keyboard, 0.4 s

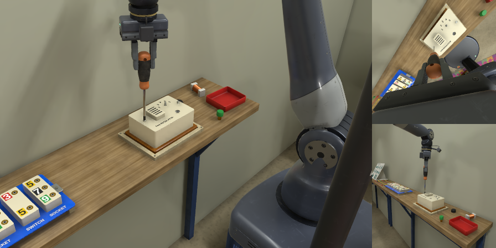R -87 467 931, -1 100 -3, 96 1 27, 31. Base. Camera 720, 2 57 82, 100 -4 0

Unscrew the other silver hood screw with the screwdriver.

> d2 r3 e43 x9
